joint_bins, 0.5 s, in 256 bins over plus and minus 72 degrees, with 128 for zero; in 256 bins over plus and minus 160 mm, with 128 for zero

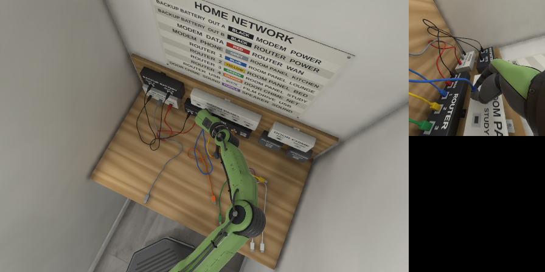R joints -31 117 78 15 71, 594 -554 999, 47 -40 -79, 78 60 16, 3, tips 16 34 124, 16 59 126, 6 45 63, -10 43 55. Torso joints 592. Base. Camera 205 -364 2063, 28 -13 -95, -43 -90 -1

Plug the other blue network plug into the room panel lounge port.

126 131 127 127 130 0 128 134 125 129 122 125 128 128 128 128 128 128 128 128 128 128
